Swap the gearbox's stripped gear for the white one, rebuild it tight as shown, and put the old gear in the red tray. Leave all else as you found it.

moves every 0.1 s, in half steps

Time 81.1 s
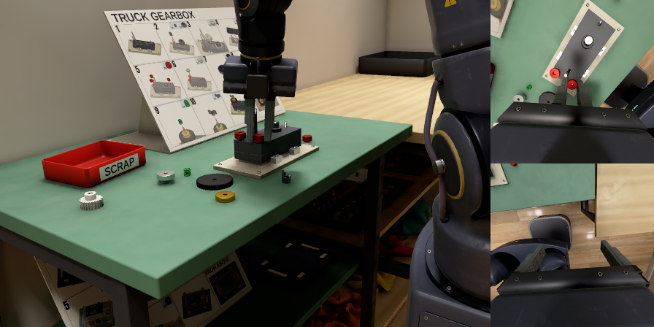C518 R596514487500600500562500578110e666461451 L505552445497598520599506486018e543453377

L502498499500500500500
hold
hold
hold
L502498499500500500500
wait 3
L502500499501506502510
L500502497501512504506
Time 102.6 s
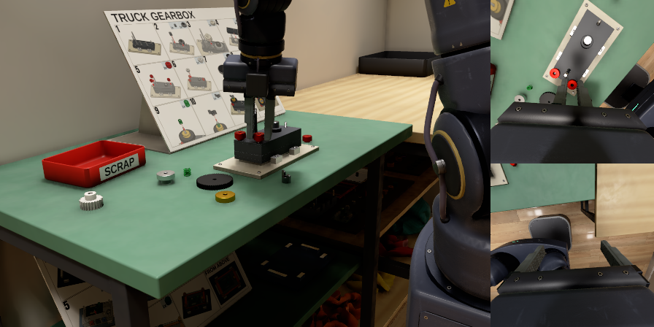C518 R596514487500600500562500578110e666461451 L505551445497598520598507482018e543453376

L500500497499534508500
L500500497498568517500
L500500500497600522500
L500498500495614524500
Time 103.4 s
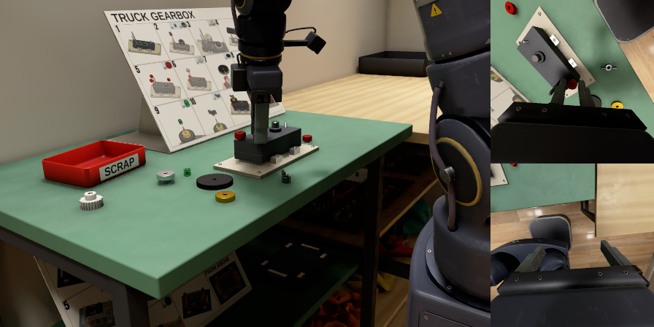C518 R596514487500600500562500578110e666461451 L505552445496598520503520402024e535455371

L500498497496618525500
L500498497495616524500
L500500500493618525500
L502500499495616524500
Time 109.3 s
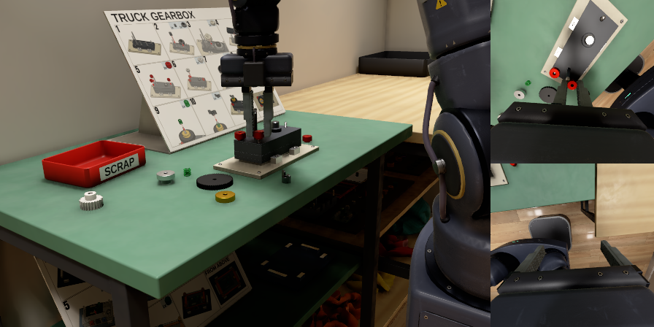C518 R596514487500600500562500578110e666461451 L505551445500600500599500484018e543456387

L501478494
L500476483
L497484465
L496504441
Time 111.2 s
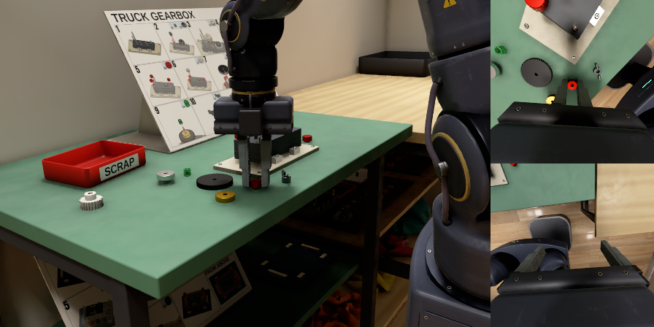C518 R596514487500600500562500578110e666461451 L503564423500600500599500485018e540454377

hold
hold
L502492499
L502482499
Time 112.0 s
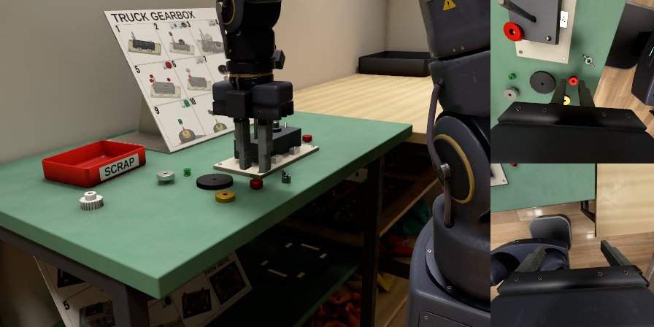C518 R596514487500600500562500578110e666461451 L502558423502600500578498437024e539454372

L497474510505612496500
L496476515505612496500
L495478516505612496500
L496480518505614496500
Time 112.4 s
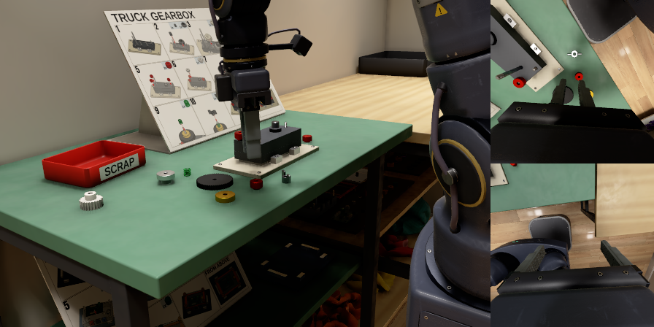C518 R596514487500600500562500578110e666461451 L501553427505600500507500400024e534455369

L496482518508612497500
L494482519508612497500
L494484519508612497500
L494486522509610496500
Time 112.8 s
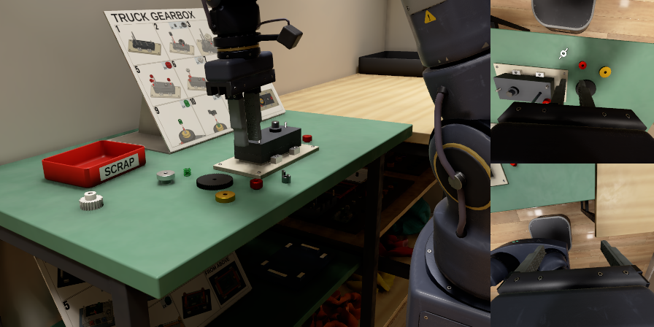C518 R596514487500600500562500578110e666461451 L500549431508600500432506427024e530456369

L494486522512612496500
L494486522512610496500
L494488522513612498500
L494490522513612498500
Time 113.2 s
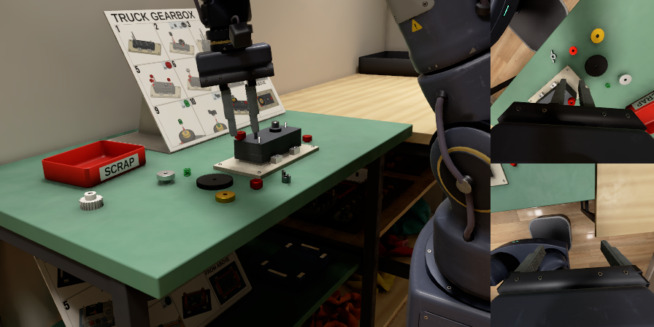C518 R596514487500600500562500578110e666461451 L499547436511599501401511489024e525459371

L494490522513614498500
L495490524516610498500
L493492525518610497500
L493494525518610497500
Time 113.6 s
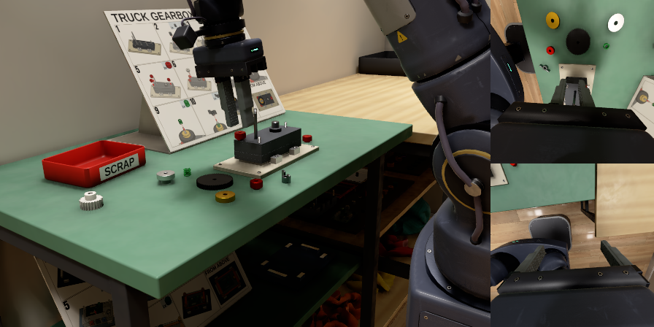C518 R596514487500600500562500578110e666461451 L497545442515599501433509573024e519462372

L493494525518610497500
L496496525519612498500
L496502525522610499500
L498506524522612499500
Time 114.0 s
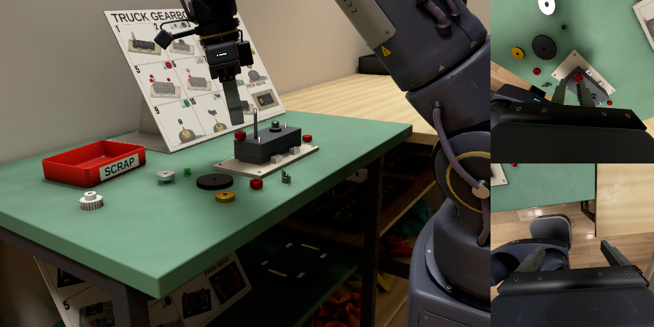C518 R596514487500600500562500578110e666461451 L496545447518598502507497600024e512467375

L498512521522610499500
L502518516523610498500
L505524506518586497500
L507530502509544498500
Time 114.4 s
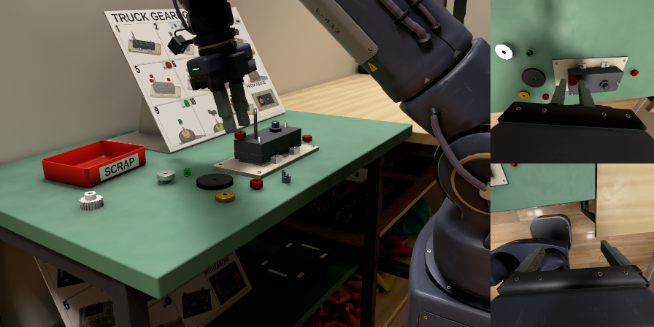C518 R596514487500600500562500578110e666461451 L496550451521598502568484571024e505473376

L507526500503512500500
L503512498
L502502499
hold
hold
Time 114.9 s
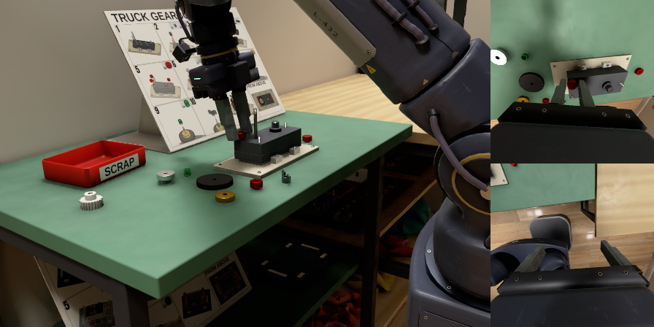C518 R596514487500600500562500578110e666461451 L497552451521598502569484570024e504474377

L500498497500500500487
hold
hold
L502500499
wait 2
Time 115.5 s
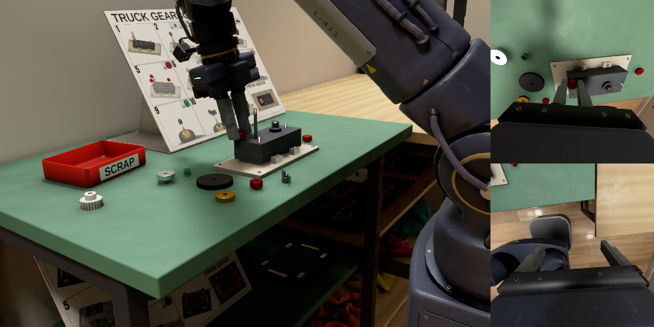C518 R596514487500600500562500578110e666461451 L497552451521598502569484570019e505474377

L502500499494474499500
L502500499486430498500
L502500499480396497500
L502500499476384498500
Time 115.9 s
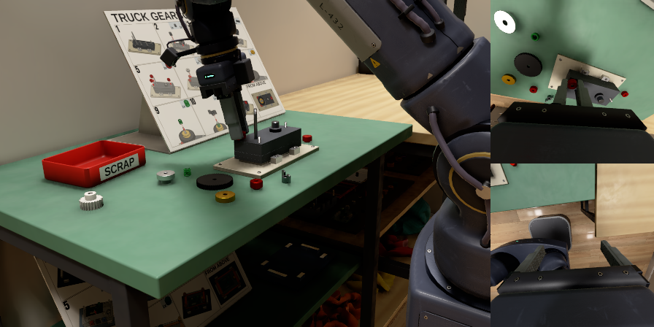C518 R596514487500600500562500578110e666461451 L497552451521598502534491594018e507472378

L502500499476382498500
L502500499476386498500e528482517
L500500497476384498500
L500500497473386497500
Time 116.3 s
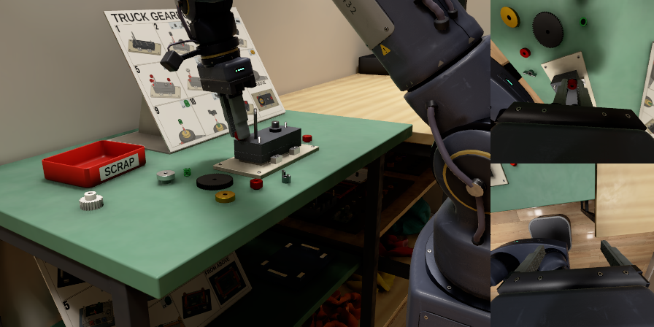C518 R596514487500600500562500578110e666461451 L497552451520598503442509581018e513468380

L500498497472384496500
L500500497472386496500
L502500499474382495500
L502500499475384496500
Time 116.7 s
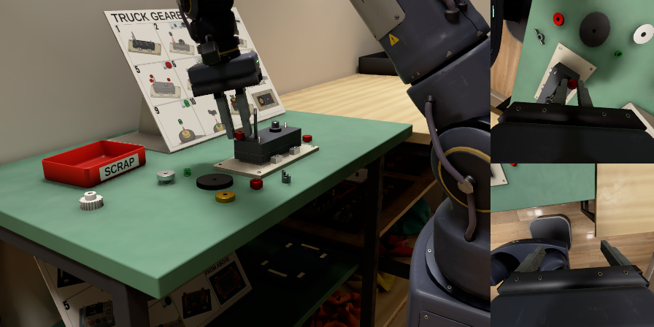C518 R596514487500600500562500578110e666461451 L497552451520598502402519509019e518466384

L502500499476386495500
L502500499476386495500
L502500499476386495500
L502500499476384495500
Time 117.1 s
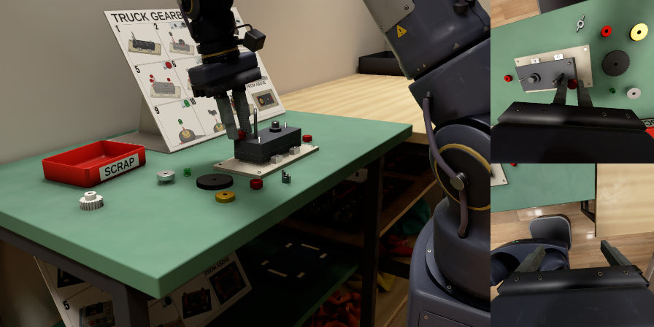C518 R596514487500600500562500578110e666461451 L497552451520598501430515430018e522464388

L502500499476384495500
L502500499478386497500
L502502499476386498500
L502502499476384498500e529498526
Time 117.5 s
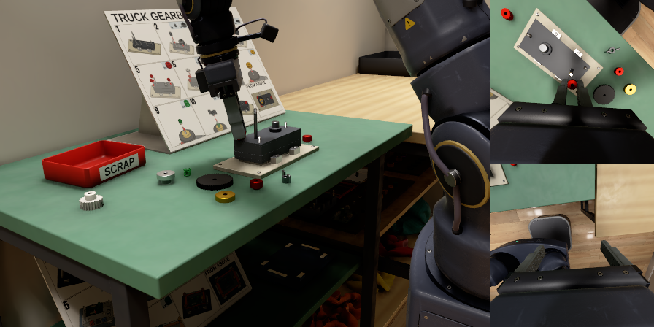C518 R596514487500600500562500578110e666461451 L497552451521598502506500400018e527463392

L502500499476384498500
L502500499476386498500
L502500499473386497500
L502500499472384496500
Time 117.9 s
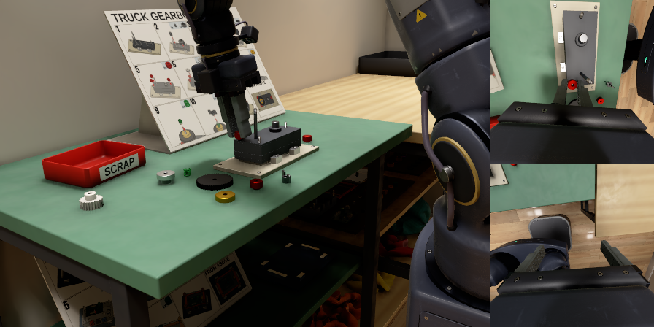C518 R596514487500600500562500578110e666461451 L497552451520598502578485440018e533463396

L502500499474384495500
L502500499475386496500
L502500499480412497500
L502500499490454497500
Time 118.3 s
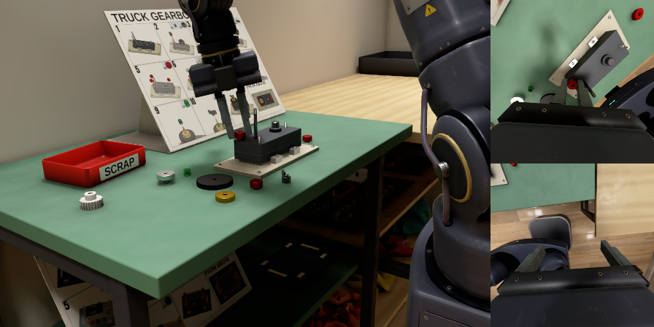C518 R596514487500600500562500578110e666461451 L497552451520598502598480507019e539464401

L502500499498488497500
hold
hold
L502500499502504499510
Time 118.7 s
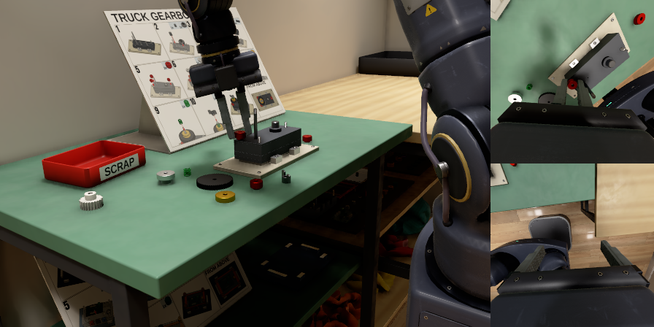C518 R596514487500600500562500578110e666461451 L497552451520598502598480509019e539464402

L502500499502510499505
L502500499504520499500
L502500499509534498500
L500500497514564499500
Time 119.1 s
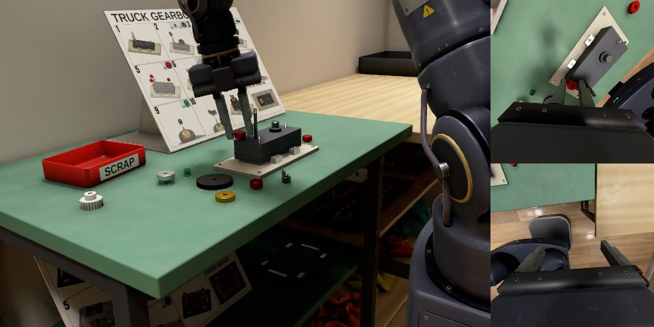C518 R596514487500600500562500578110e666461451 L497552451520598502597480489024e538464401

L500500497520594500500
L500498497523610501500
L500498497524610502500
L500498497524610502500
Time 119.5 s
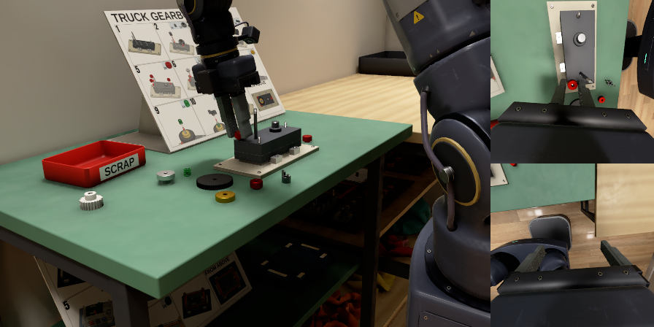C518 R596514487500600500562500578110e666461451 L497552451521598502561489421024e532463396

L500498497524612502500e480500483
L502498499524612502500
L502498499524610502500
L500500497524612502500
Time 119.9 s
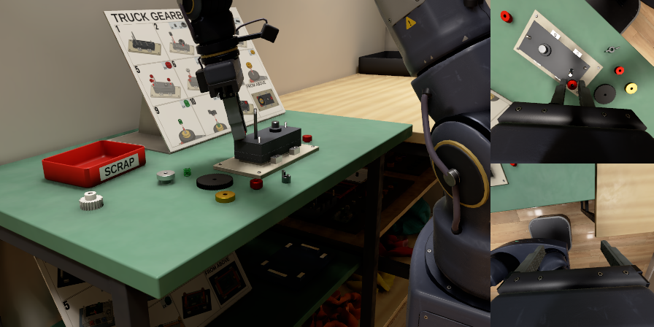C518 R596514487500600500562500578110e666461451 L497552451521598502484505402024e528463392

L500500497524612502500
L502500499524614502500
L500498500524612502500
L499498498524610502500
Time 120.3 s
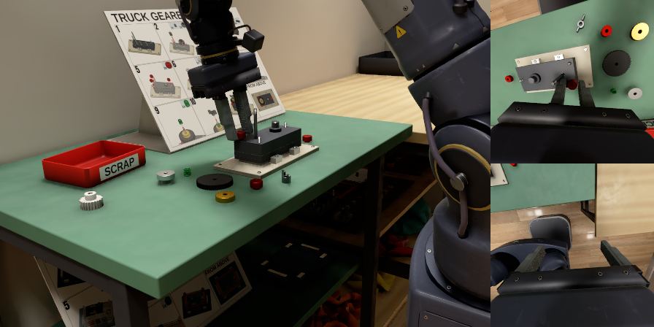C518 R596514487500600500562500578110e666461451 L497552451521598502417519447024e522465388

L500498497522610503500
L500498497524614502500
L502498499524610502500
L500500497524612502500
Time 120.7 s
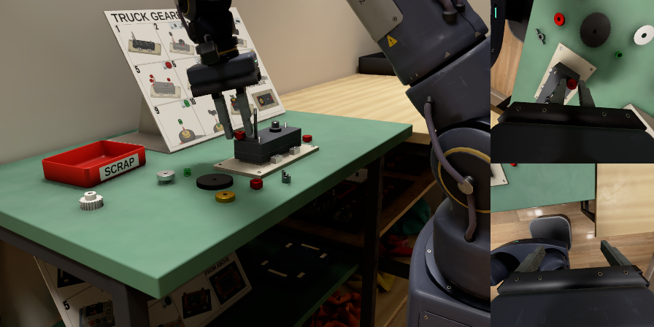C518 R596514487500600500562500578110e666461451 L497552451521598502406520527024e517466384

L502500499524610502500
L502500499524612502500
L502498499524612502500
L500498497524612502500
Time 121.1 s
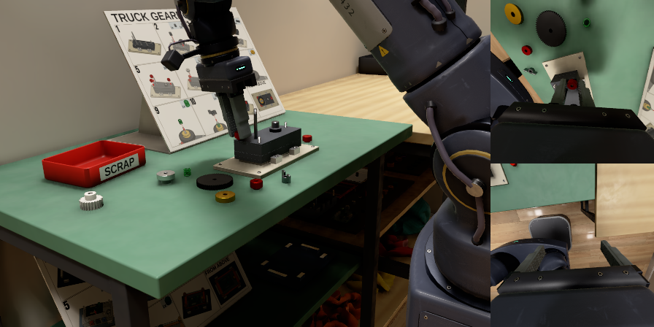C518 R596514487500600500562500578110e666461451 L497552451521598501457508590024e512469381

L499498498524610502500
L502500499524610502500
L502500499524612502500
L500500497524612502500
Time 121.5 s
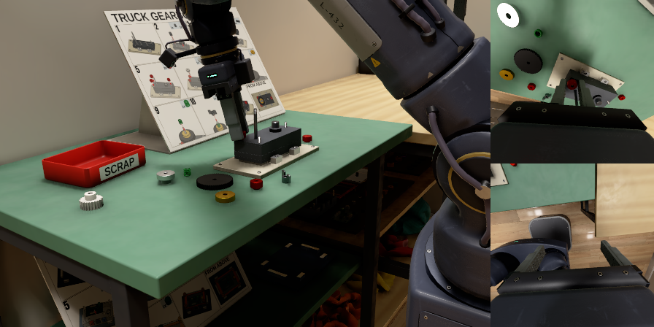C518 R596514487500600500562500578110e666461451 L497552451521598501536491593024e507472378

L500498497524604502500
L502498499516568501500
L502498499506526501500
hold
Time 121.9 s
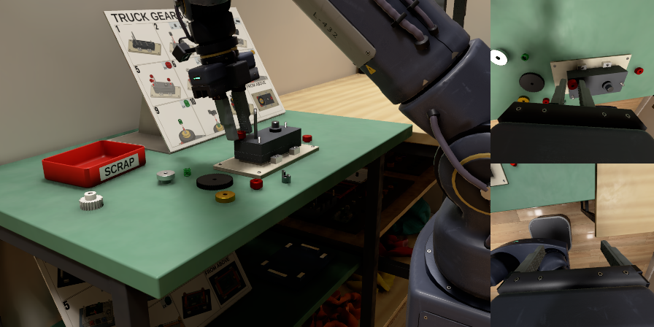C518 R596514487500600500562500578110e666461451 L497552451521598502570484570024e504474376

hold
L502500499500494500490
L502500499497490500500
L502498499496480501500
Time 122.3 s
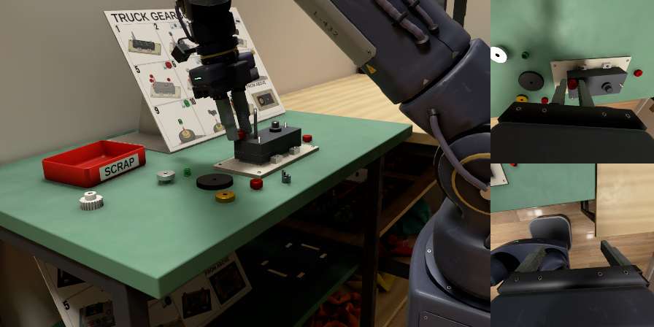C518 R596514487500600500562500578110e666461451 L497552451521598502566485574020e505474377

L502498499493466500500
L502498499487436500500e519486508
L502498499480408497500
L502500499478392497493
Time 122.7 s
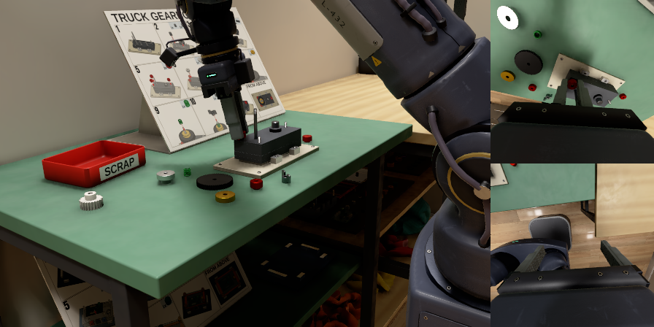C518 R596514487500600500562500578110e666461451 L497552451521598501520495598018e508472378

L502500499478388497500
L502500499477386499500
L500498497476390498500
L500498497475388496500
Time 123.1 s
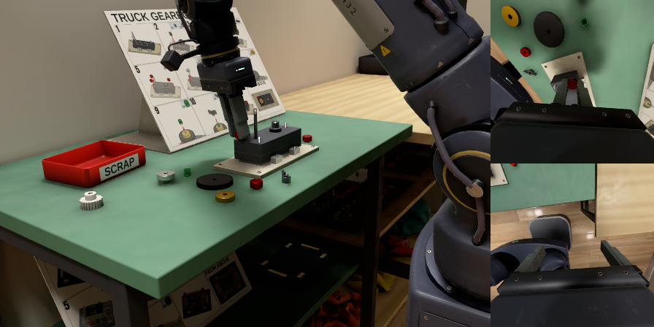C518 R596514487500600500562500578110e666461451 L497552451520598503442510581018e513468380

L500498497472386496500
L502498499473388497504
L502500499475388496500
L502500499476390495500
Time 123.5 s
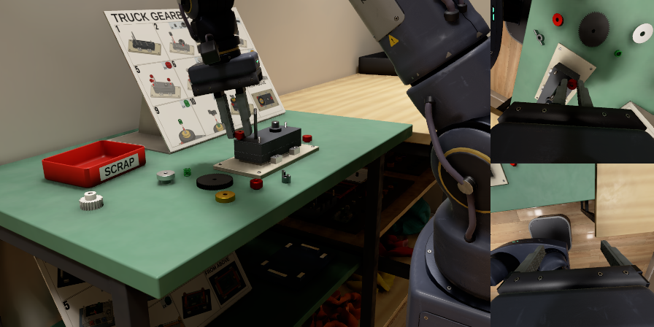C518 R596514487500600500562500578110e666461451 L497552451520598502402519510019e518466384

L502500499476390495500
L502500499476388495500
L502500499478388497500
L502500499478388497500
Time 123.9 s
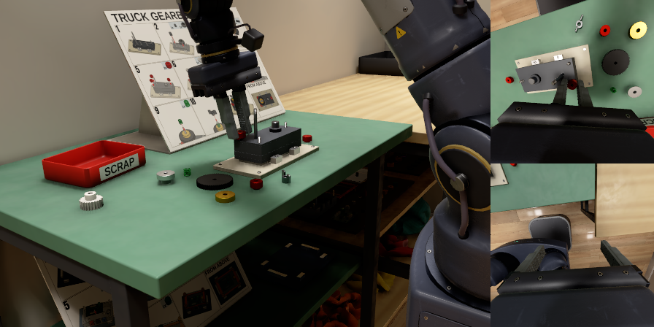C518 R596514487500600500562500578110e666461451 L497552451520598501428516433019e522465387

L502500499478388497500
L502500499478388497500e528494524
L502502499476390498500
L502502499476388498500
